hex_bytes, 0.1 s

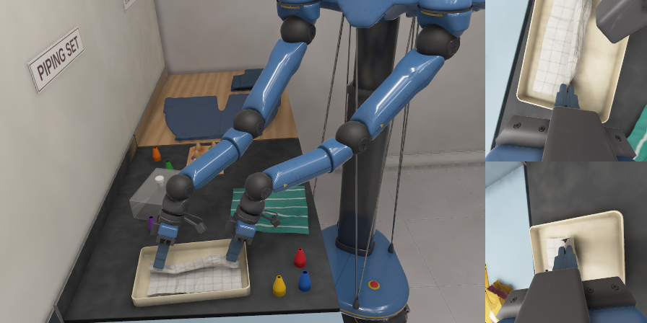R -289 842 831, -32 85 -42, -14 40 91, 2. L -84 841 845, -39 90 -22, -11 19 97, 2. Base. Camera 1692, -3 53 85, 100 6 0

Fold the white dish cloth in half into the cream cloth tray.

7EB8858217D17D6802FFF7E287B835800800800FBD800800800
